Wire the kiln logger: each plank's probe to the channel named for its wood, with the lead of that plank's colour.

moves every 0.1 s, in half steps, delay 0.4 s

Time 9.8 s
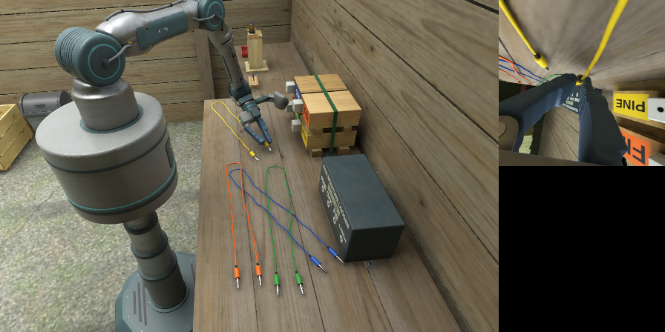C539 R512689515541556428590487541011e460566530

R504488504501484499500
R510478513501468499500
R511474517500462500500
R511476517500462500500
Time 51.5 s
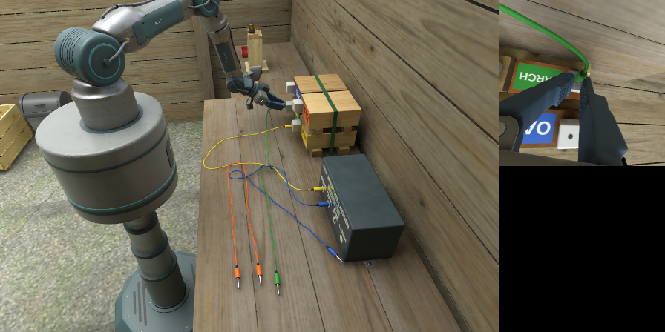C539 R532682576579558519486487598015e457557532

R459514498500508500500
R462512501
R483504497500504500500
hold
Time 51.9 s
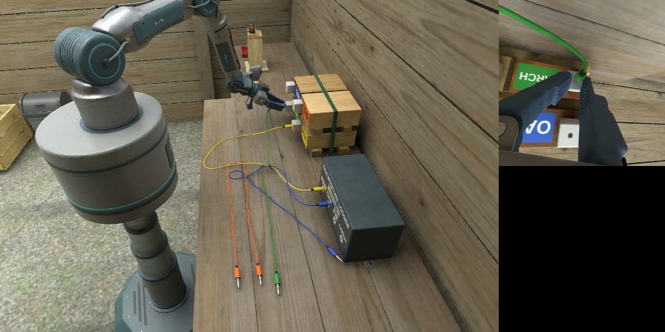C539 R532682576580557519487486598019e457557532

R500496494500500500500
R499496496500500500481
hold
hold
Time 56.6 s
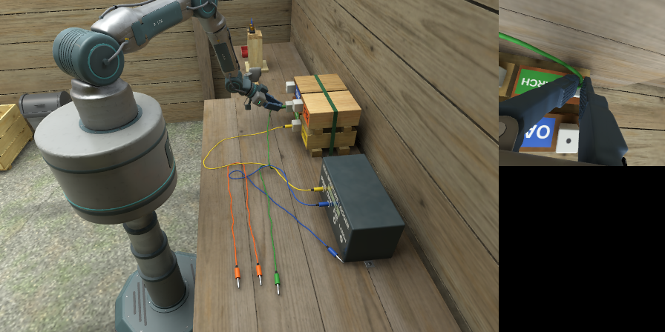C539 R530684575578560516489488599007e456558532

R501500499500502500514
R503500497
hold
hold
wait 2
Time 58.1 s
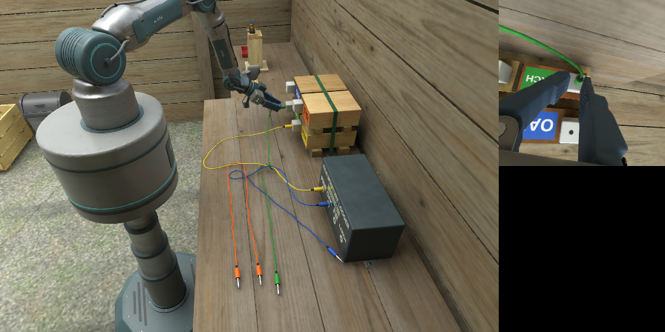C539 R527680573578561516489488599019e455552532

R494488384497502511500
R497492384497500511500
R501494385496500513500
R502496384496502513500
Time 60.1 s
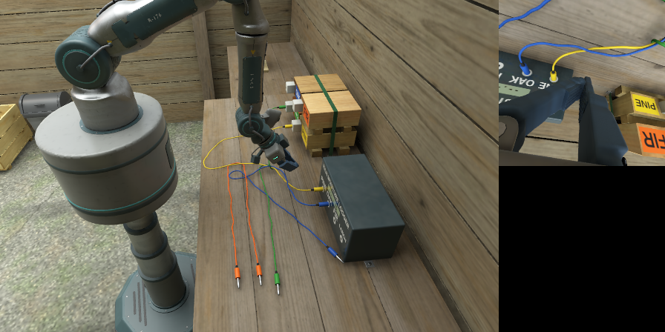C539 R532676455557582508492495600000e489529450

R529520397
R527522402496502501500
R527522407
R524520424497502503500
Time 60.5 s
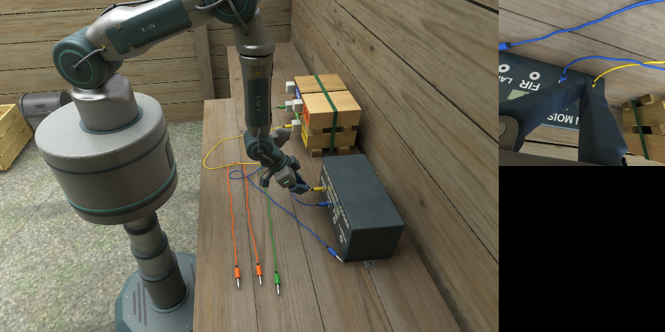C539 R538681432558581507493497600000e489533430

R518514441497502503500
R509506469
hold
hold
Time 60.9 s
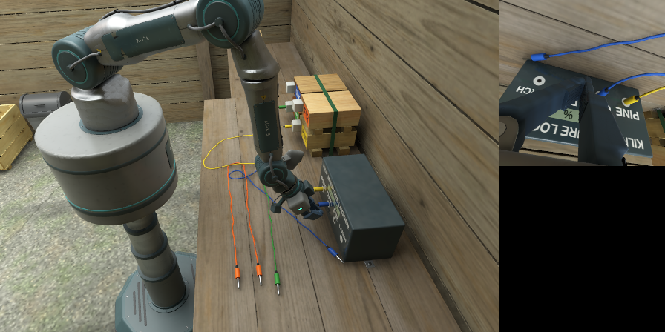C539 R545686411557582505493498600000e487540415

R499496501
hold
R499500501
R498512507499500501500
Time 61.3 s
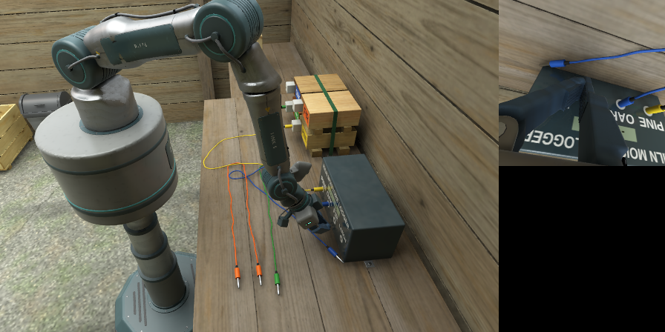C539 R548688402556583504494499600000e486543411

R500526511
R500532508
R497530503
R497522500
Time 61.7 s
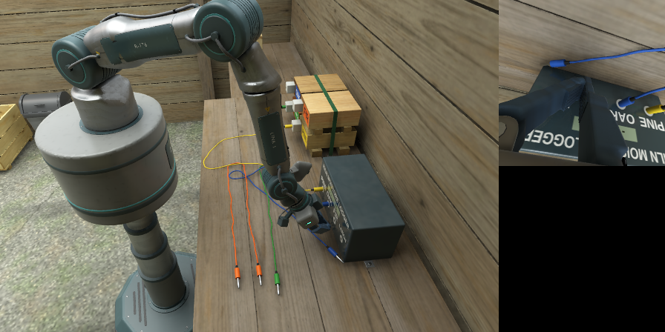C539 R548689402556583504494499600000e486543411

R493512501
R472504499
R449498499
R436496497
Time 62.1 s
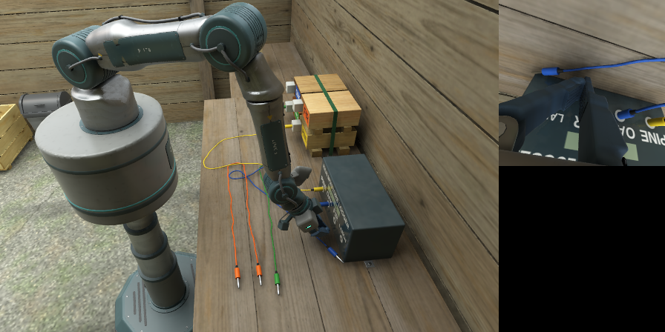C539 R548695404555583503494500600000e488549411

R435498499
R435498499
R442496500500498500522
R463484499
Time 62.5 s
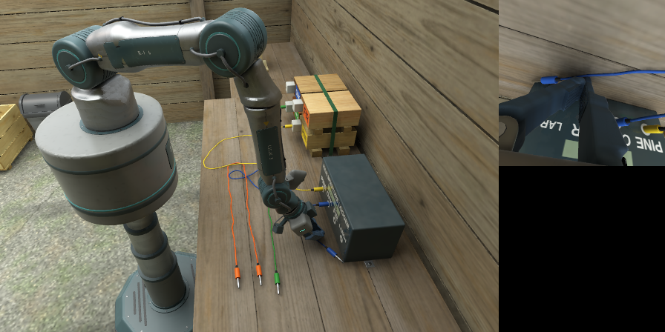C539 R543697403556583503494500600000e487550409

R486468500
R499448501
R497440503
R497456503
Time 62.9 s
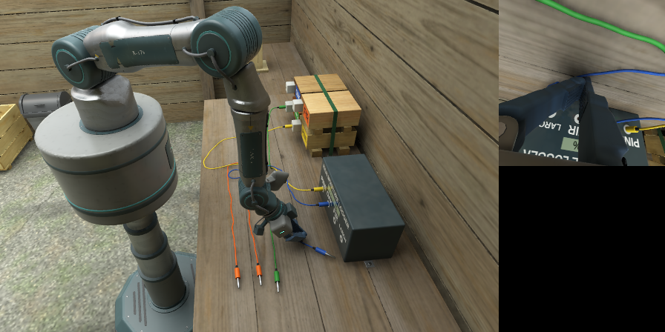C539 R530697402556583503494500600000e484549405

hold
hold
hold
hold
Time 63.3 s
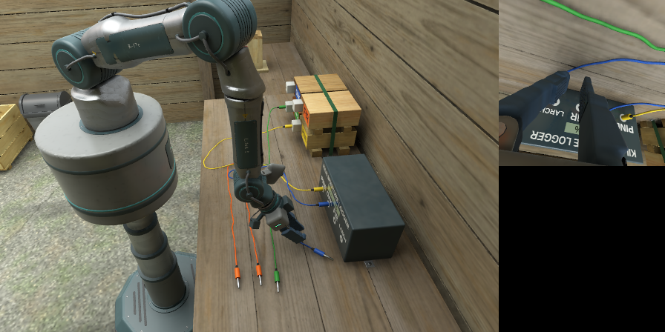C539 R528688402556583503493500600022e482539405

hold
R497496503
R496496504
hold
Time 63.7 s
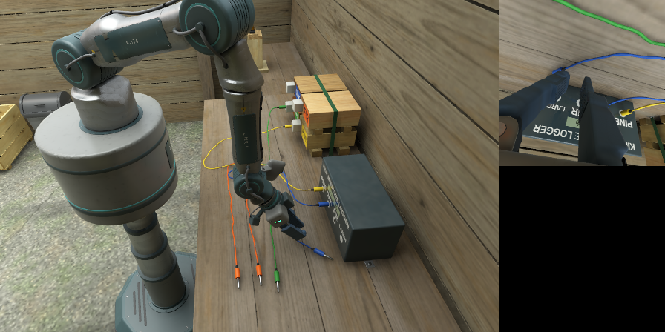C539 R528686402556583504493500600022e481538405

hold
R499498501
hold
R501498499500506497500
R509496495503518492500
R514496492504526487500
R517496489503530483500
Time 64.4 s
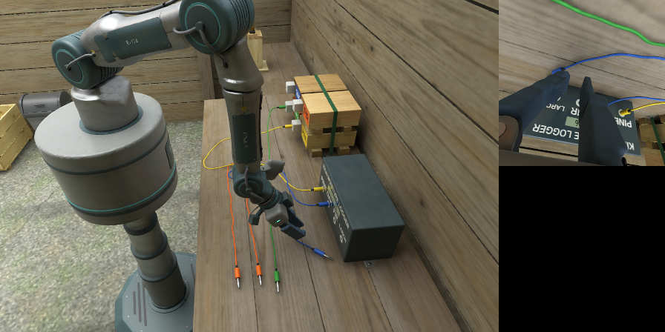C539 R528686403556583504493500600022e481538405

R517496489503530483500
R514496489503530483500
R516496488500530483500
R516496488500530483500
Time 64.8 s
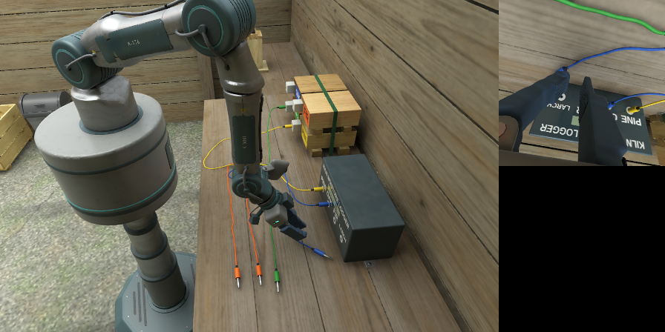C539 R530686402560580499505498600022e483539406

R516496488499530484500
R514496486497530483500
R513496488497530483500
R513496488496530484500
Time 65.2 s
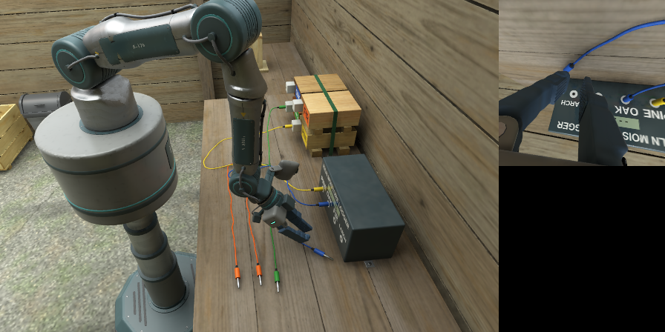C539 R534686399567574488524494597022e486544410

R513494488496530484500
R512496489496530484500
R510494490495524486500
R504496496496514493500
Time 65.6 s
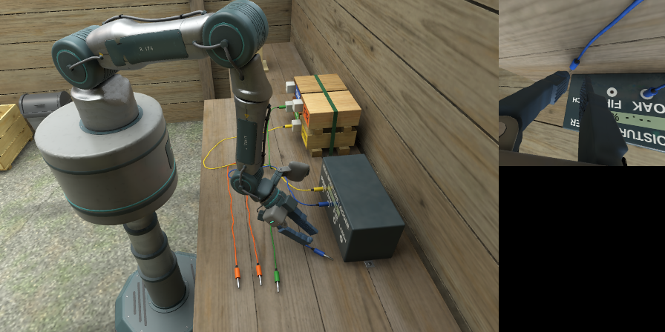C539 R537686396570565472544491589022e489549416

hold
R497496500
hold
R503508497500498500500
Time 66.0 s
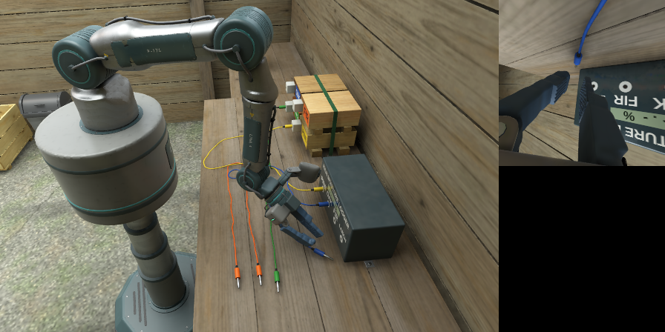C539 R541685393569556454562486577022e493554423

R512530489500496500500
R513544485
R506542492499498499500
R500530500
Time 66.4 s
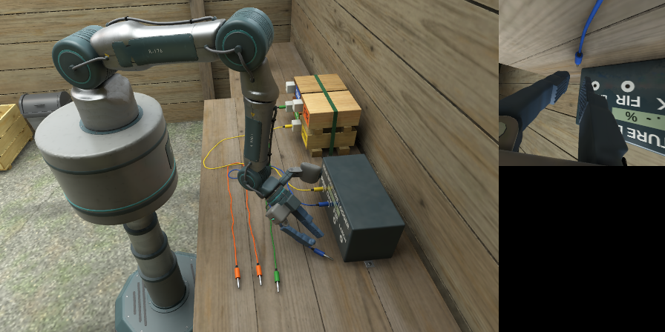C539 R541685393569555452564486576022e493554424

R497516503
R497506503
hold
R497500500
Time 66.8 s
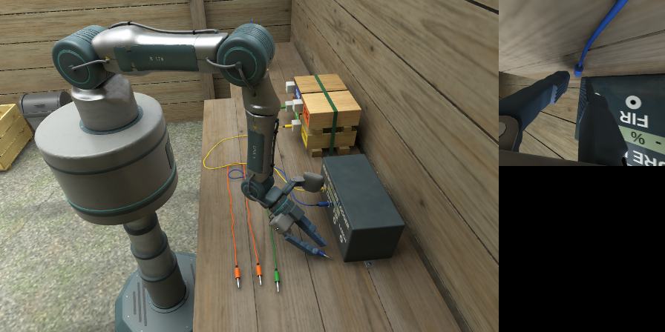C539 R543694390570555454562486577022e494563422

R497500500500500500478
hold
R499498501
hold
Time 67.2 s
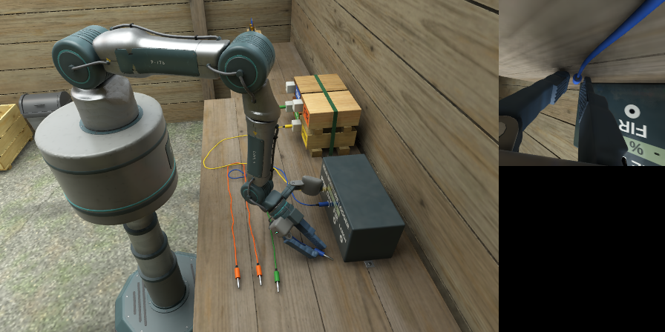C539 R543696391570554453562486577022e494566422

hold
R499488501
R499474501
R499458501
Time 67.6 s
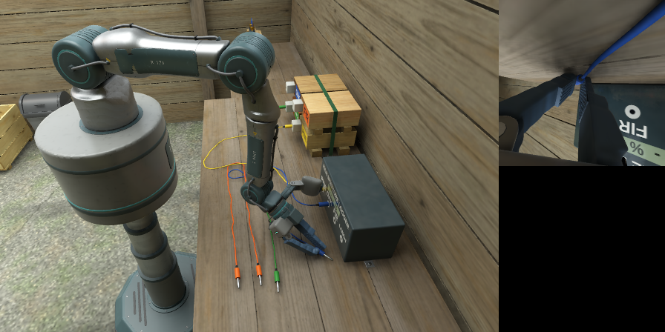C539 R543696391570554453562486577012e494566422

R496448501
R497462500
R499484501
hold
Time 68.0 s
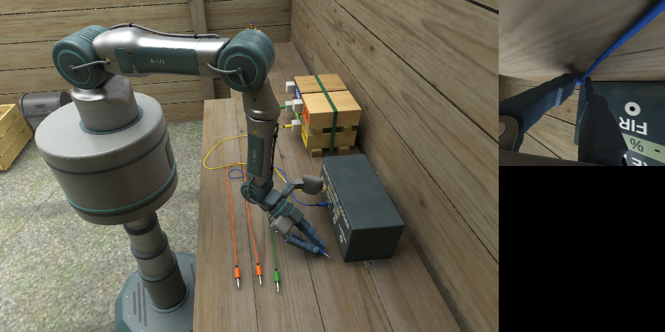C539 R543694391570554454562486577011e494564422

hold
R494488534500494500500
R489478572500490500500
R487472599500488500500
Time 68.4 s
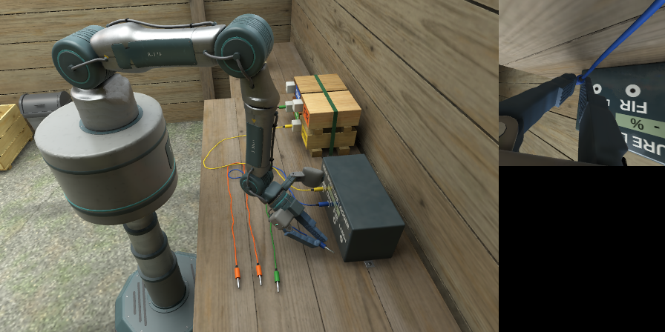C539 R543687391570555454562486577011e493557422

R487472607500486500500
R487470610500484500500
R484470610500482500500
R485470611500482500500
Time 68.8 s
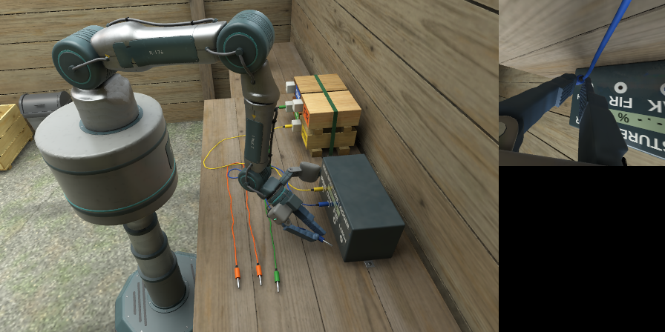C539 R543686395571555456560486579011e494555426

R485470611500484500500
R485470611500484500500
R485470611500484500500
R485470611501484499500
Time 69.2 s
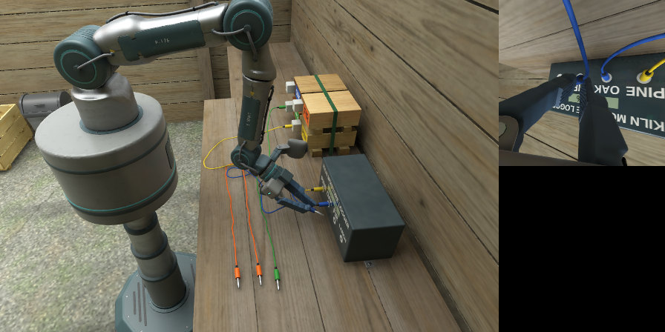C539 R539680421576555465550487586011e496549443

R485470611500484500500
R484470610500484500500
R484470610500484500500
R485470611501482499500
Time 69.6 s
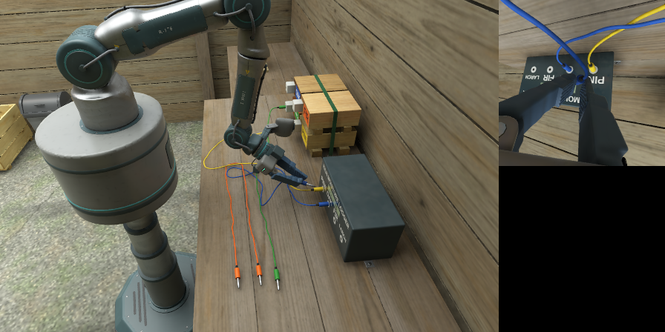C539 R536674445579555474539487591011e494544463

R485470611500482500500
R485470609500484500500
R485470609500484500500
R484470610501484501500
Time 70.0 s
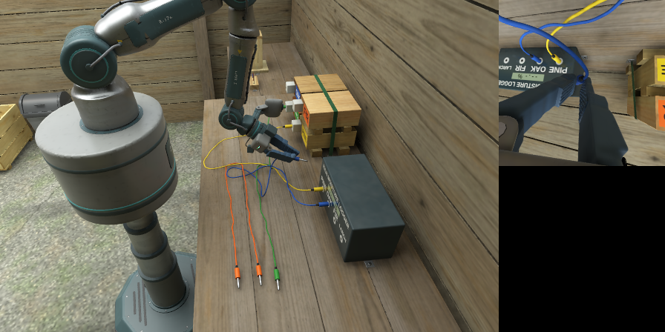C539 R533668469582555483529487595011e488537482

R484470610501484501500
R485468609501482499500
R485470609501482499500
R485470609501484501500
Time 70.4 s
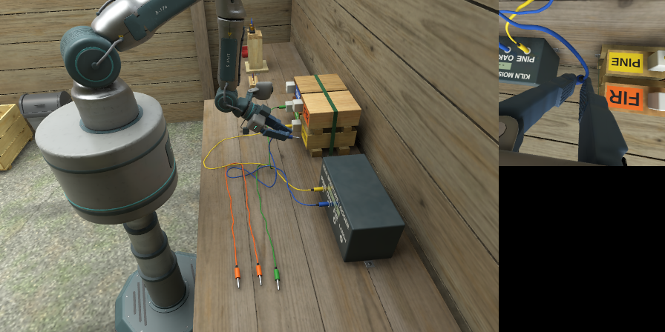C539 R530662493583555493517487598011e478531498

R485470609500484500500
R484468607500482500500
R484468607501482501500
R485470603501484501500
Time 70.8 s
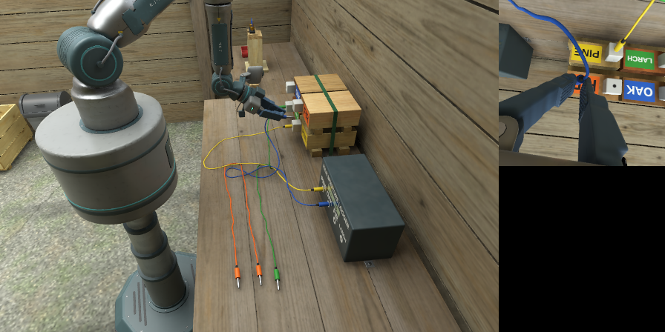C539 R526657514584555502506487599011e466525510

R487472596503486500500
R487476582501488499500
R489480563500490500500
R494488534
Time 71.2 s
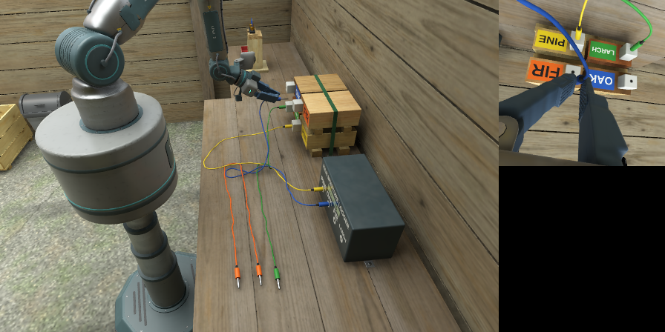C539 R523650541582555513493487599011e456521517

hold
R499496499503498500500
R497496497
hold
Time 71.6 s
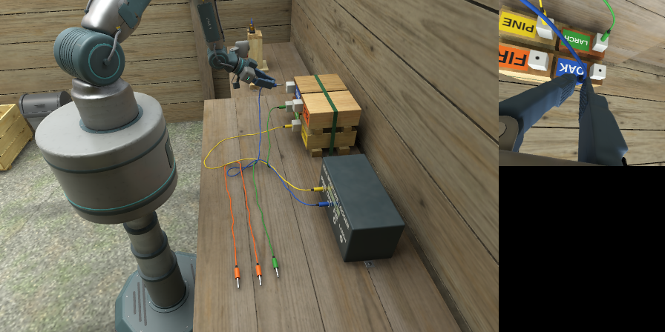C539 R520645559581555520485487598011e449519521

hold
hold
R500498494
R500498492
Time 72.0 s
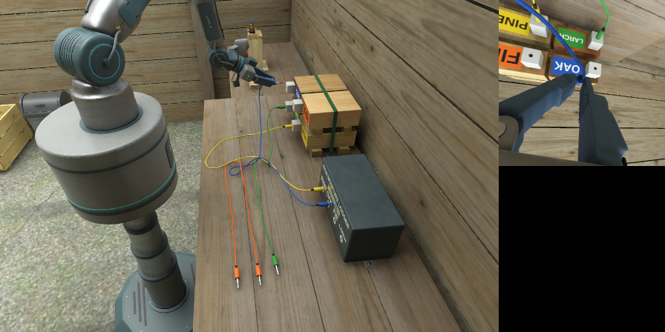C539 R520645560580555522483486598011e449519521

hold
hold
hold
R505520528
R509546558499500499500
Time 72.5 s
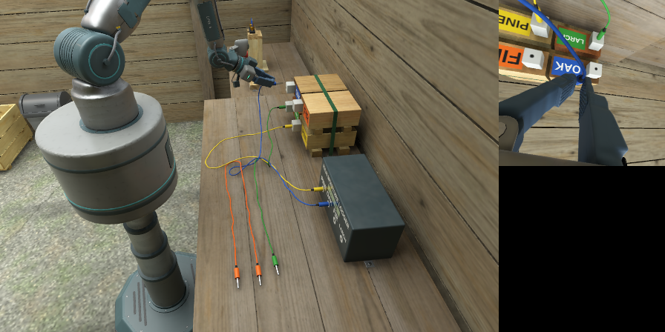C539 R520645560580555522483486598011e449519521

R511560572
R510552568
R513530540
R520508512
